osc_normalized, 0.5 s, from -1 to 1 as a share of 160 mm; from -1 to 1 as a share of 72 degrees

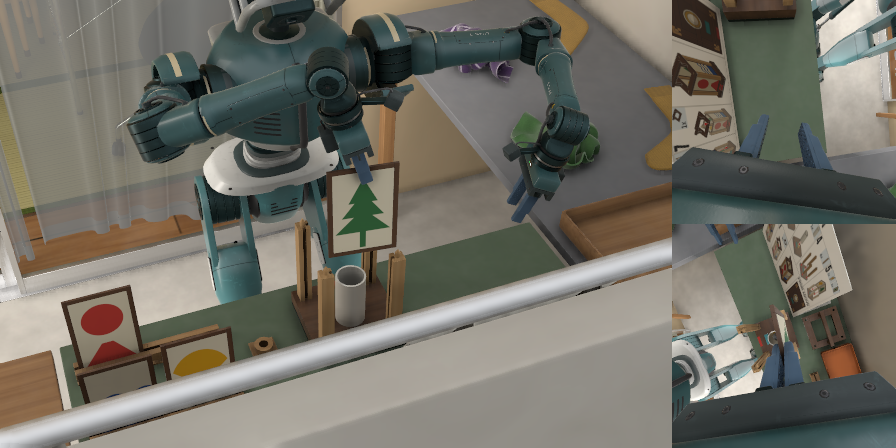R 457 2 430, 5 28 -96, 99 -15 0, 4. L 384 360 188, -12 -32 -94, -94 34 0, 42. Base. Camera 1559 -474 1378, -70 27 -66, 36 93 0

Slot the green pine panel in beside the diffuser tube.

[-0.002, 0.007, -0.044, 0.001, 0.000, 0.080, 1.00, 0.000, 0.000, 0.000, 0.000, 0.000, 0.000, 0.23, 0.000, 0.000, 0.000]
